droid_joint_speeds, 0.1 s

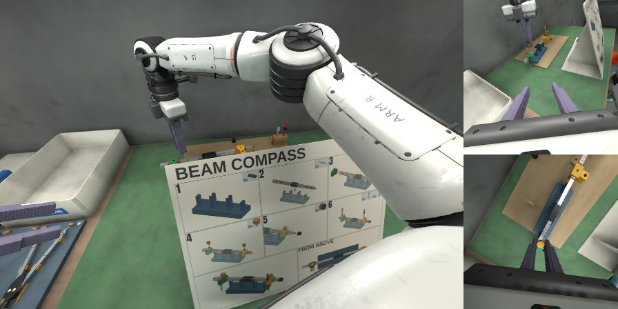R joints 108 3 -113 49 -62 87 121, 580 -51 135, -1 0 -100, -98 -20 1, 19. L joints 11 68 3 117 -67 71 -42, 428 228 160, 29 -76 -58, -93 -36 0, 60. Torso joints 392. Base. Head -25 42. Camera 146 -35 463, 68 -31 -67, -42 -91 0

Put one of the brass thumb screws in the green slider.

[-0.17, -0.31, -0.01, -0.30, -0.03, -0.05, 0.03, 1.00, 0.00, 0.00, 0.00, 0.00, 0.00, 0.00, 0.00, 0.53, 0.000, 0.000, 0.000, 0.00, 0.00, 0.00]
